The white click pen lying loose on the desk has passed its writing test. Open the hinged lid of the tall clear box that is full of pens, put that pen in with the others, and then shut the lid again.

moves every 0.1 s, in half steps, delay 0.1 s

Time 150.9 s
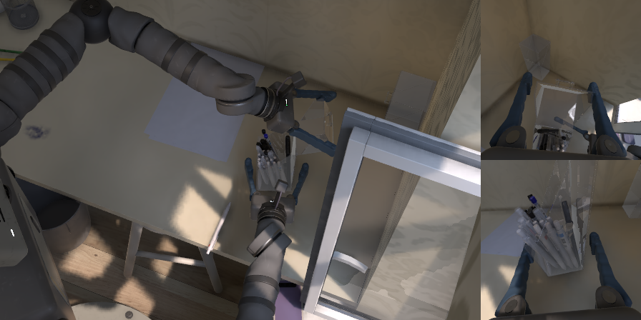C564 R524936457510537592599500489120e495894317 L553886458584555502503500400120e424839496

R487482409 L375428517500504500500e396450560
R483482397503500501489 L366448525501508502500
R480488403508496503500 L372474534499510503500
R477498416513494505500e496488411 L380494541500512504500
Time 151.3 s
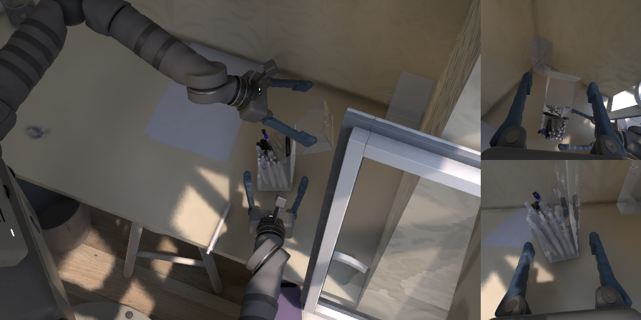C564 R522933443510537592599500489120e494894302 L535876460584554501501500400120e407832505

R474498428521494512484e471516423 L380506550500514504500
R466494434529500524500 L367512556500516504500
R460486441535506532490 L354516562500518504503
R453484449534514537500 L345516566500518504500
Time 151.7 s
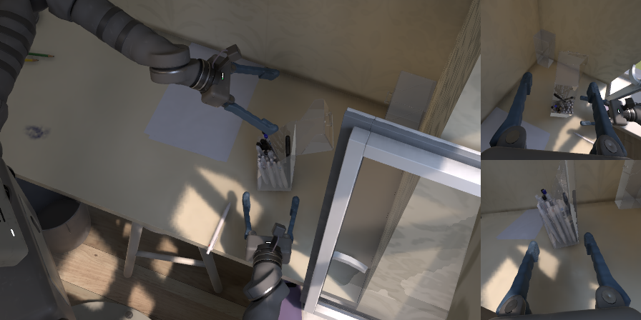C564 R518933432506527596599509491094e487900290 L515877468583556495493500400120e384833511

R453490458526520534489 L370512557499516503500
R452494470516522528500 L414508538
R452496479506522522490e546440462
R451500482495520513500e599388480
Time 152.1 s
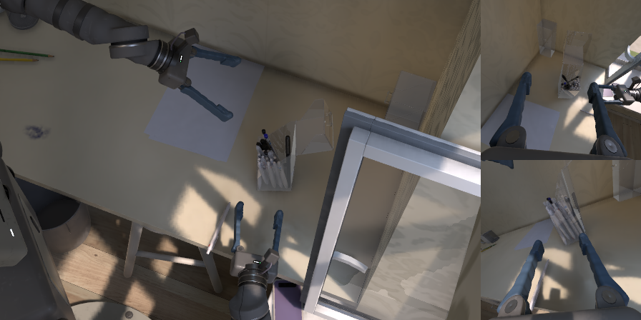C564 R511932425512517598595527484073e481903282 L496878476582557488486500401123e364835512

R455506475484518508500 L496502502
R457516466473516504490
R451524455457510499500
R438524450445504496489
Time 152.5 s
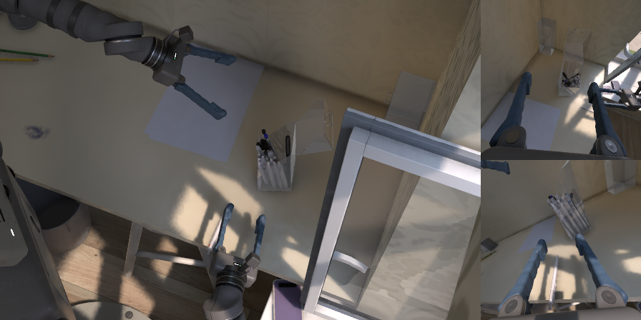C564 R503931422520524595592530473058e497884283 L495879476581557488485500401123e364835512

R427522442432496493500 L500500500
R417518436422494491490
R412516434418498491500
R411512436422502491500
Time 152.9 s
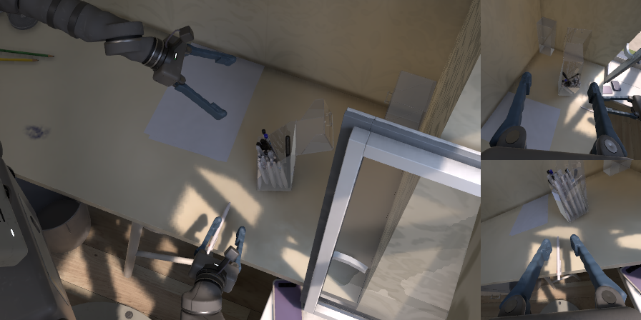C564 R492934414522553582592516465037e509862293 L496879476581557488485500401123e364835512

R434510452441504493500
R461506470464502495500
hold
hold
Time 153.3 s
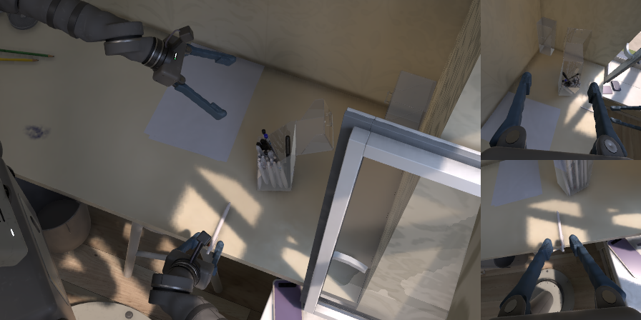C564 R483935407526573563592501461037e513854305 L495879476581557488485500401123e364835512

hold
hold
R504518518500498500481
R507538532
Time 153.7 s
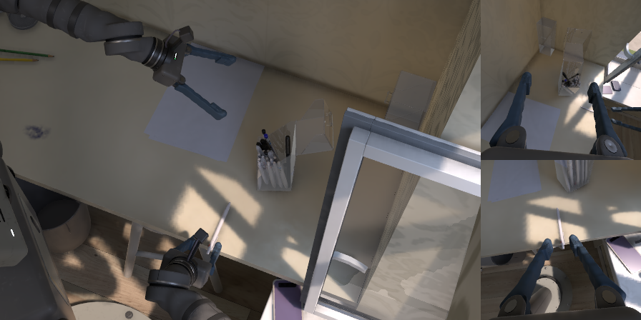C564 R482935407526574562592500461037e513854306 L495879476581557488485500401123e364835512

R511554546500496500500
R511558546500496500500
R510552535
R505544520
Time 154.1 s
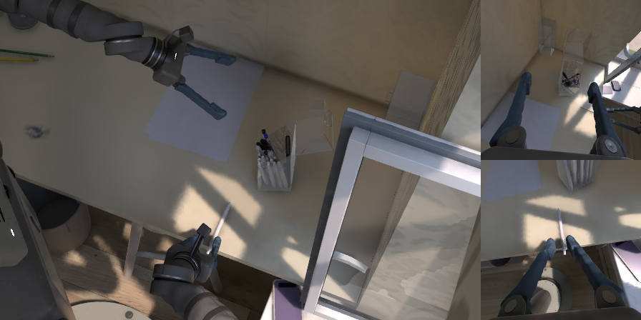C564 R484943413525574562593500463018e512859312 L495879476581557488485500401123e364835512

R502536508
R499532503
R500524500
hold
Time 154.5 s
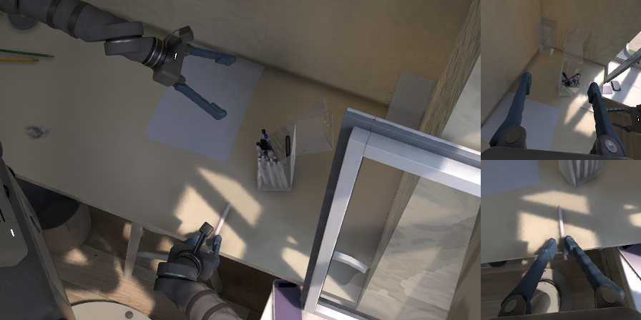C564 R484949415525574562593500463018e511862313 L495879476581557488485500401123e364835512

R499508498500500500491
R499508498500500500491
R499508498500500500491
hold
hold
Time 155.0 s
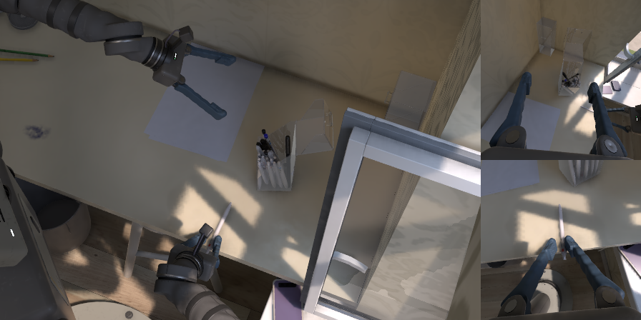C564 R484949415525574563593500464011e511863313 L495879476581557488485500401123e364835512

R502508499498500501495
R502508499498500501495
hold
hold
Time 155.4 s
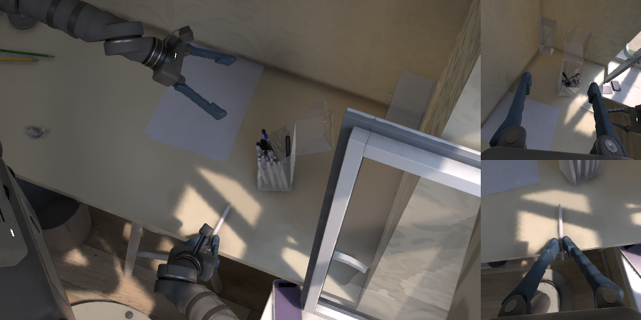C564 R484949415524574563593500464008e511863313 L495879476581557488485500401123e364835512

hold
R502480499
R502452499502504504500
R505418506515522517500
R508400512529544537500
R511394519541560551500
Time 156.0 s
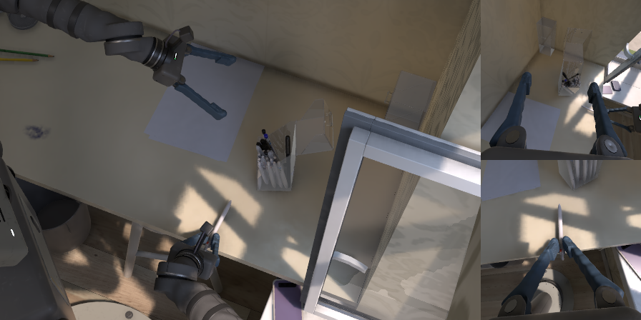C564 R484942415525573564591505459008e512860310 L495879476581557488485500401123e364835512

R515392522546568558500
R519392526548572561500
R522394527548574561500e485540469
R524398531549574563500
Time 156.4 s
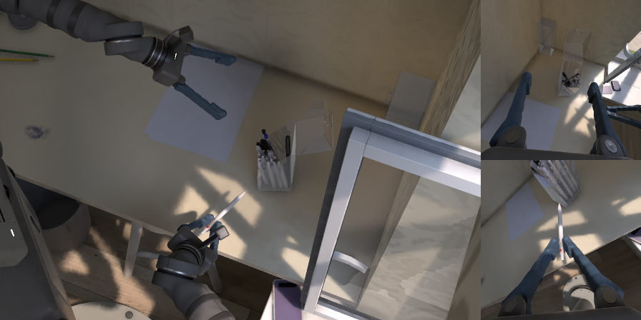C564 R486925419527566570563543436008e510865302 L495879476581557488485500401123e364835512

R527400532548574561500
R529404533547572564500
R530408534547572564500
R533412535549572563500
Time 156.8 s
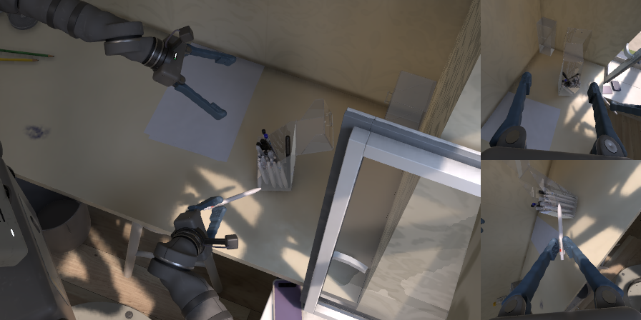C564 R491910424534559573516573434008e507871302 L495879476581557488485500401123e364835512

R532414538549572563500
R534420539549572563500
R534424539549572563500
R535430541549572563500e471550581
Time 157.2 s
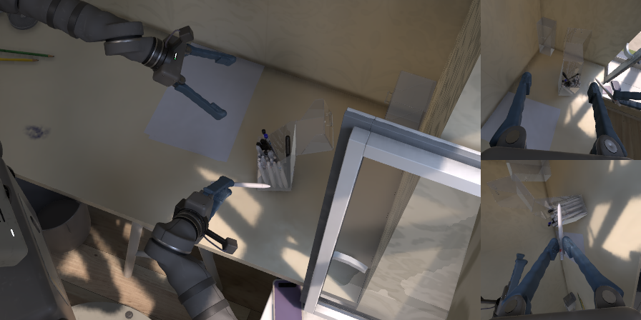C564 R496896430543554573466584458008e504880311 L495879476581557488485500401123e364835512

R534434539550572562500e467550587
R536438538550572562500
R536444538550572562500
R535450536552572561500
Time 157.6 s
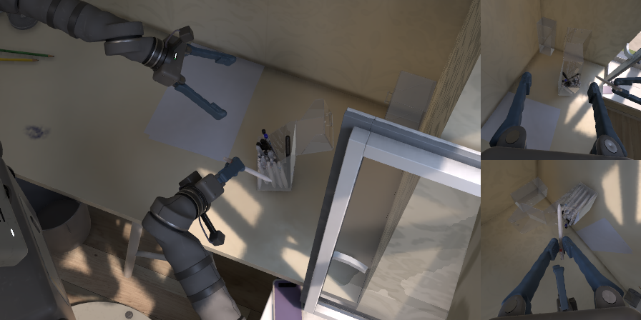C564 R501886436552552568430571499008e498887324 L495879476581557488485500401123e364835512

R535456536551574560500
R535464534551574560500
R534470533551574560500
R534476528551574560500
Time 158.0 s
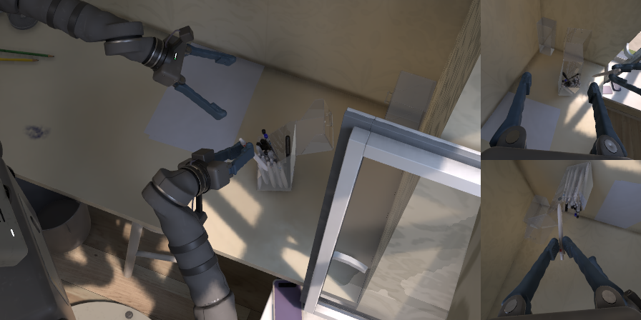C564 R507879442559554560419539545008e487895341 L495879476581557488485500401123e364835512

R534484528548570557500e423520598
R543494533536552542500e457498568
R552506543
R562512550
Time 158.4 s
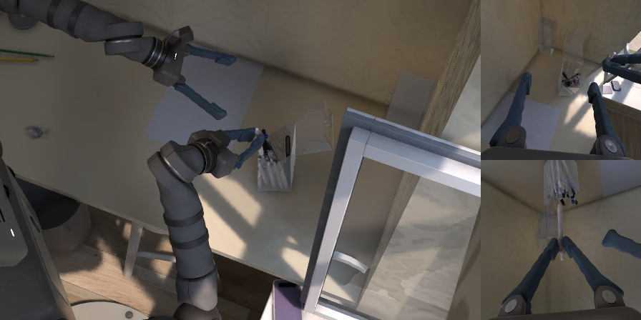C564 R512877446562559552435503576008e479896354 L495879476581557488485500401123e364835512

R563512552
R547510537
hold
hold
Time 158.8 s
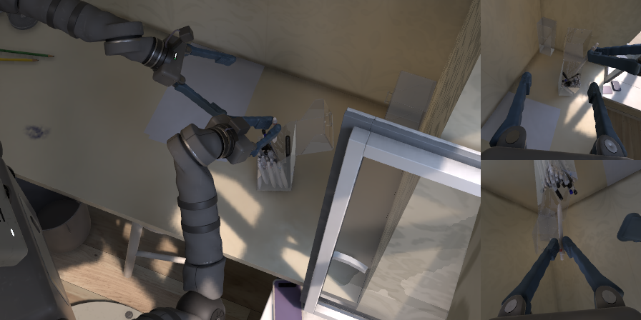C564 R521879454563559551437500578008e482892355 L495879476581557488485500401123e364835512

R504500503
hold
hold
R504520498
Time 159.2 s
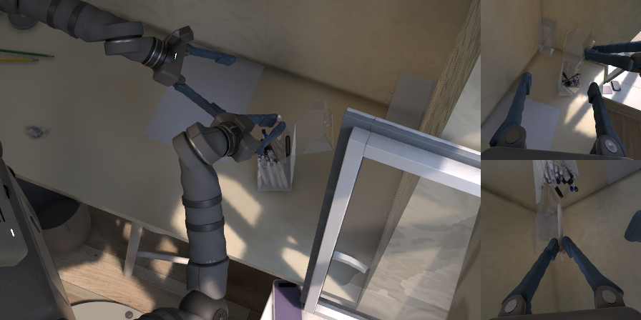C564 R522879454563559551437500577008e483891354 L495879476581557488485500401123e364835512

R507542496
R510564497e506518466
R511572499
R508576503
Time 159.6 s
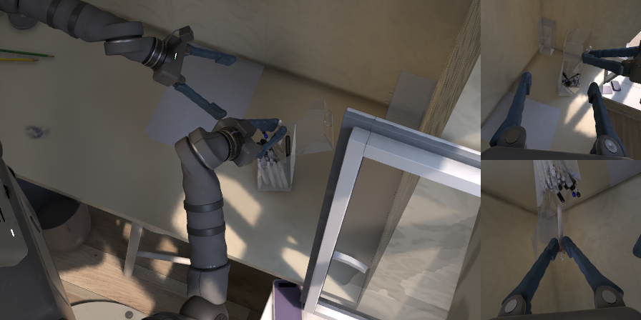C564 R523886454563559551437500578008e483894350 L495879476581557488485500401123e364835512

R506578504
R506580504
R506574504500500500517
R504554503
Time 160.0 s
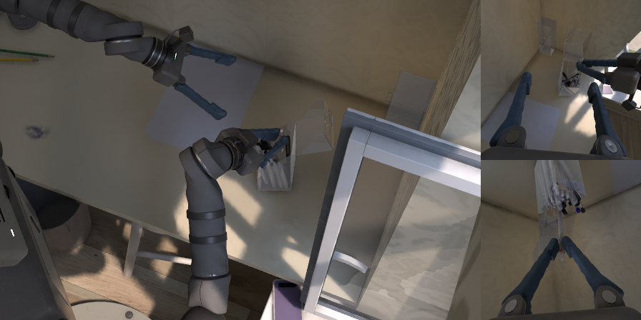C564 R524899455563559551437500578008e482897346 L495879476581557488485500401123e364835512

R503532501
hold
hold
hold
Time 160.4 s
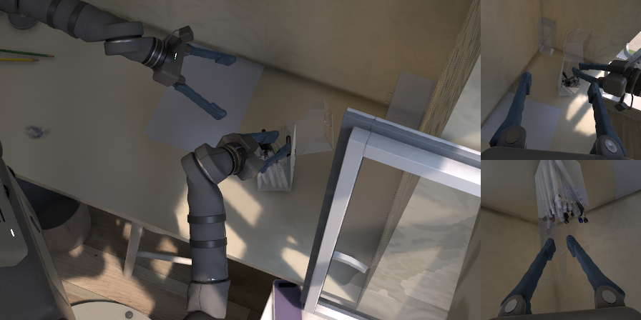C564 R525903455563559551437500578025e482898345 L495879476581557488485500401123e364835512

hold
hold
R489480492e504498498
R476460483500500500503 L505500497
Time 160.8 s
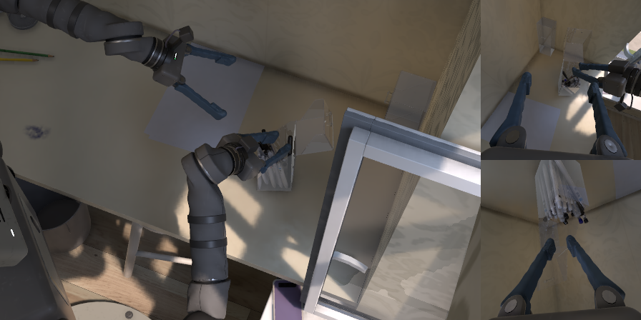C564 R524902455563559551437500578025e482898345 L495879476581557488485500401123e364835512

R460430468500500500503 L533498486500498500500e541490502
R450418457500494500530 L566498470500494500500e580486501
R454438447503466496500 L592496460499492498500e613486498
R466478434505436493535 L604496454501490497500
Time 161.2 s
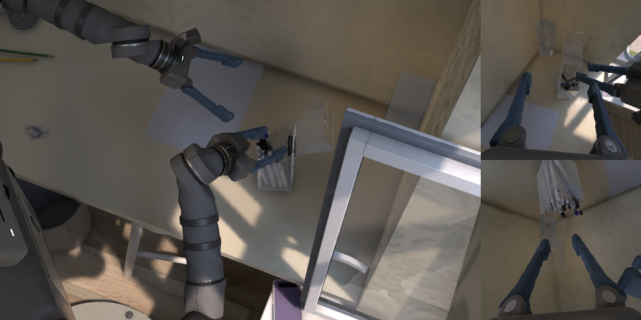C564 R518891449561558554434500575055e482899344 L503878473581557489487500401123e373833512

R481534420507418492500 L607496450501490497500
R491580413508414494536 L609496449501490497500
R502622426509424496500 L610496451501488497500
R513652445512434497525 L610496451500488496500e623498465
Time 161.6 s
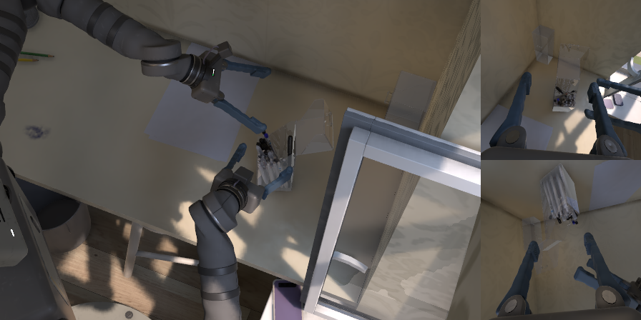C564 R516900437534555576409501541107e490900312 L520878466582556494493500400123e393833509

R525666479516448497500 L610494451500490496500
R533662504521460497500 L602496453498490496500
R528618513 L575496466
R522570509 L543498479
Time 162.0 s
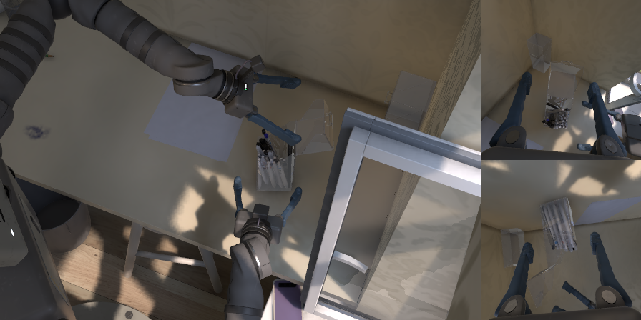C564 R519924436514547587401500516124e489900299 L536877458583555498498500400123e411833503

hold
hold
hold
hold
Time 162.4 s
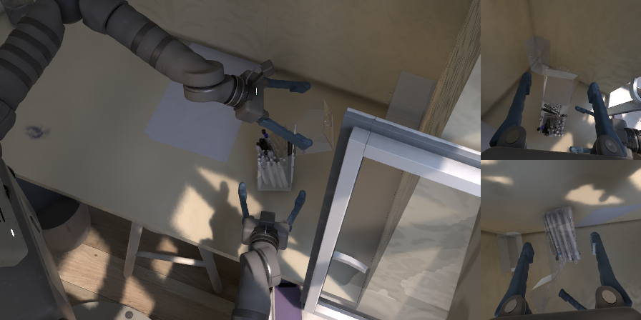C564 R520928437513546588401500515124e488900299 L538877457584555499499500400123e413833502

R507516532 L526516498
R511530564 L550534498502502499500
R514534584 L565544497
R515528586500502500500 L565544497
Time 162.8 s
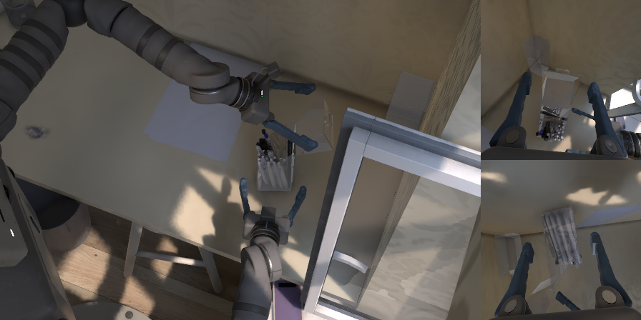C564 R522931444513546588401500515124e489901306 L544881457584555498498500400123e417835500

R513520582 L561538497
R514516578 L556536497e543518470
R510510557 L542526500
hold
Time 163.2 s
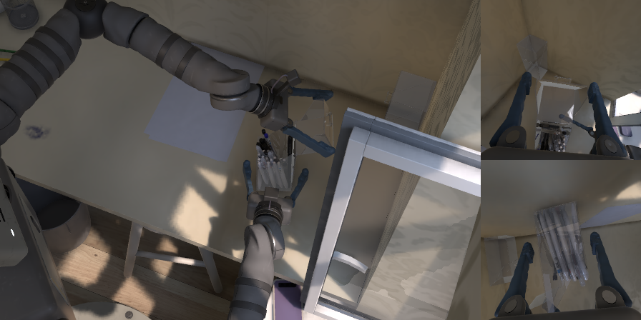C564 R523934456514545588401499516124e489901319 L553887457584555498498500400123e424839496

L508506498
R499500503500500500460 L502502499500500500460
R500502500500500500460 L500502500
R500502500500500500460
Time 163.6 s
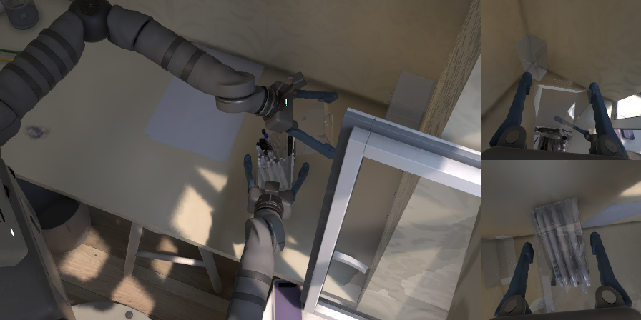C564 R524934458514546588401500516124e489901321 L554887457584555498498500400123e425839495

hold
R500500500500500500460
R500500500500500500479
hold
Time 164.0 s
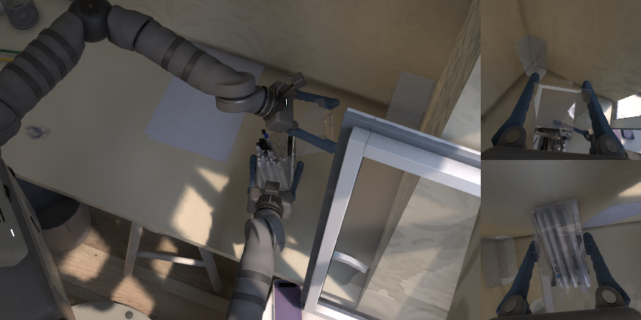C564 R524934458514545588401500516096e488901321 L554887457584555498498500400092e425839495

hold
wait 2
L486494503500500504500
L468486502500498509500
L437482504501498520500
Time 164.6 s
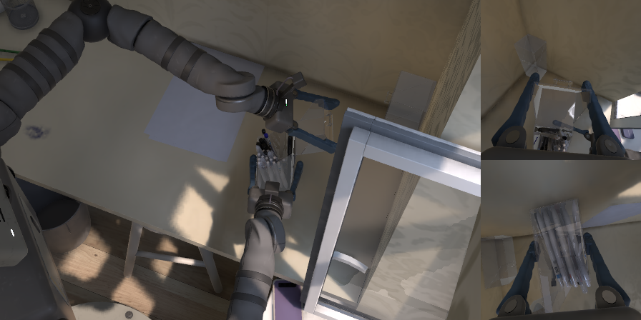C564 R523934458513545588401500515095e489900321 L553887457584555497497500400092e424838496

L408482503501498529500
R505502497 L388496503501500535500
L377516504501500538500e447444528
L377540504501498535500
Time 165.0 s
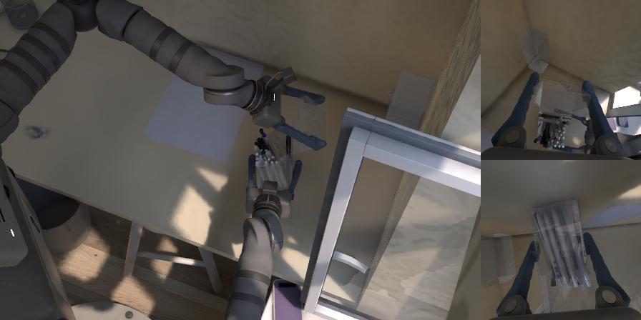C564 R523934458514545588401502515094e489901321 L541884457577563498497500400094e418831500

L382560504500498531500
L394580505500498527500
L409600504501498524500
R506500499500504500500 L428616504502498523500
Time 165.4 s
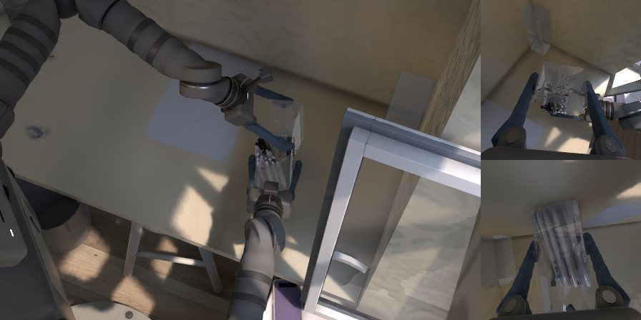C564 R523934458513545588401500514094e489900321 L524890458569573497497500400093e409830504

L448626503502498523500e504532500
L470628501500498522500e522536491
L489626501501498520500e537538484
L506610499500498513500
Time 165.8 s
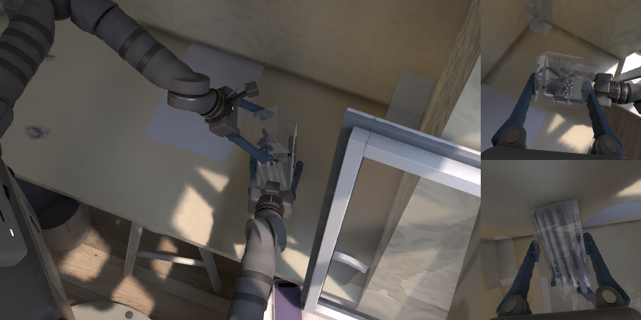C564 R524934458513545588401498515094e489900321 L516907458562578498497500400093e409835504

L517588498500498504500
L521566498501498493500
L524548499502496486500
L524538499501496484500
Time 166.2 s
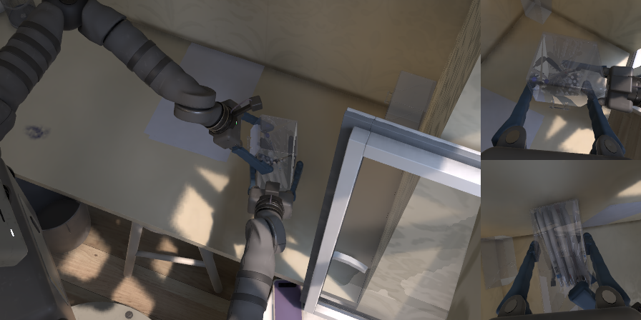C564 R523934458513545588401499515094e489900321 L519919458563577497496499400092e411843503

L522532500502496486500
L521528501
L518526500
L516526501
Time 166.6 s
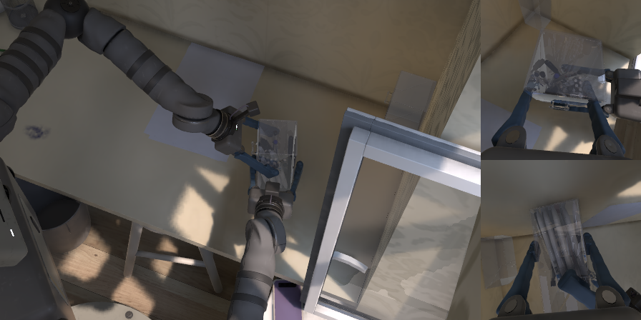C564 R524934457513545588401499515094e489900321 L522922458570571497496499400092e411848503

L512524501502496504500
hold
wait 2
L503512501
R496500502497502499530 L500502500502496504532
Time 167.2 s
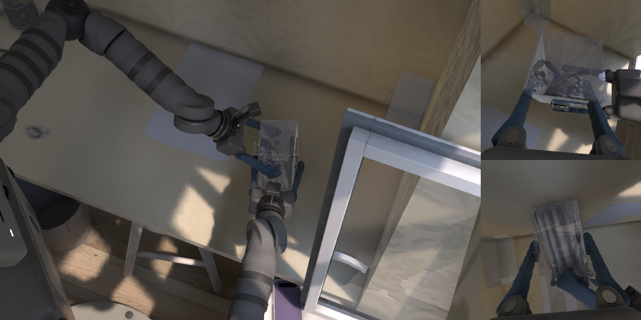C564 R524934457513545588401500515094e489900321 L523922457570571497496499400092e411849503

L497500499
hold
hold
L502500499
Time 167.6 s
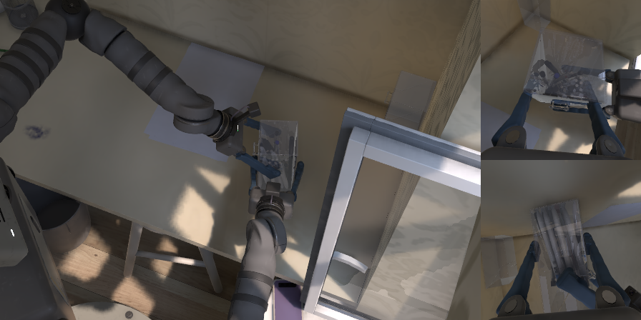C564 R524934457513545588401500515098e489900321 L522922457570571497496499400094e411849503

hold
hold
hold
R498500492 L494494501
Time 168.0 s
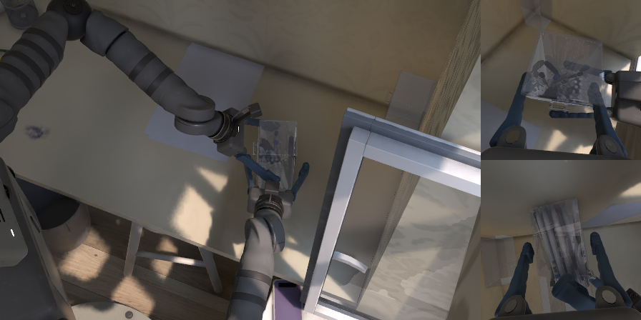C564 R524934458514546588401500516124e488901321 L523922457569572498498500400124e412848502

R492492453 L465460501e472470516
R485484405 L433420504e442448531
R477468371 L408386503e416430538
R475454357 L399370503e405426537
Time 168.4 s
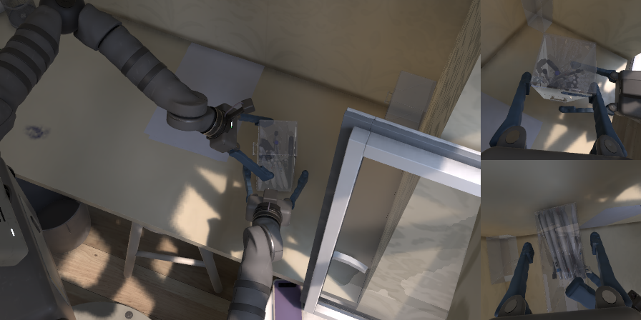C564 R522932447515546588401500516124e488902310 L515913458570572499498500400124e405842506

R473442357 L399362503e401426530
R475436366 L405364502e405432524
R479450401 L431398500e429450514
R488468444 L460442500
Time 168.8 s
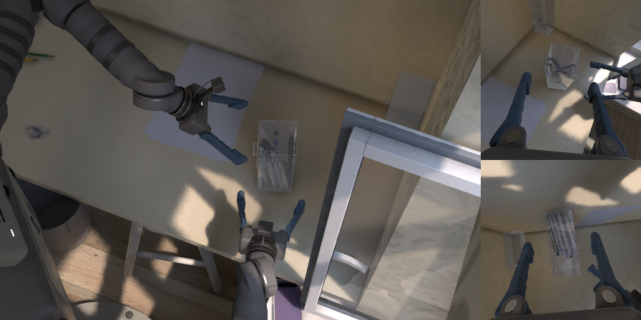C564 R519923426515546588401501517124e487899288 L501892458570571499498500400124e390832510

R494488478501498502500
hold
hold
hold
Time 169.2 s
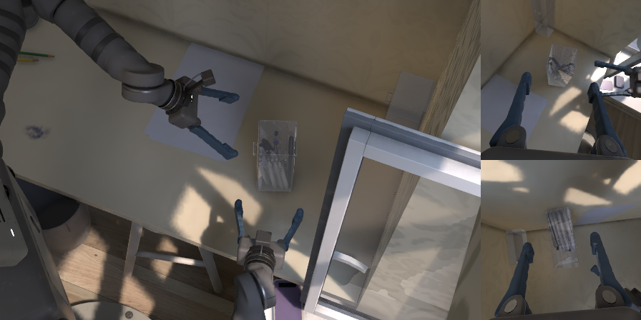C564 R518922423514546588401500516124e488897285 L498890458569572498498500400124e389830510

hold
hold
hold
hold
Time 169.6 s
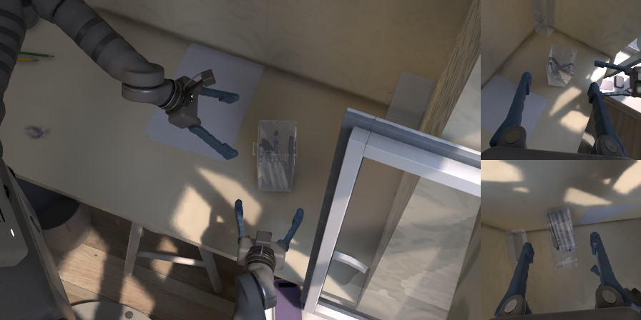C564 R518922423514546588401500516124e488897285 L499890458569572498498500400124e389830510

hold
hold
hold
hold
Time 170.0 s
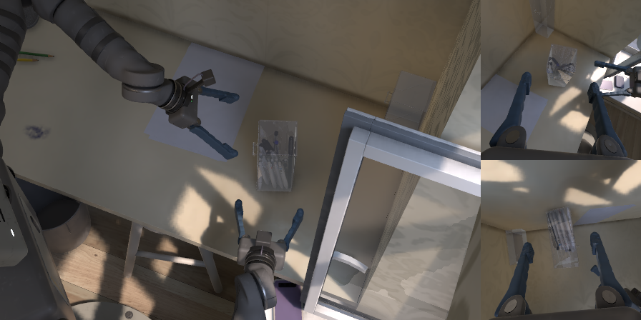C564 R518922423514546588401500516124e488897285 L499890458569572498498500400124e389830510

done
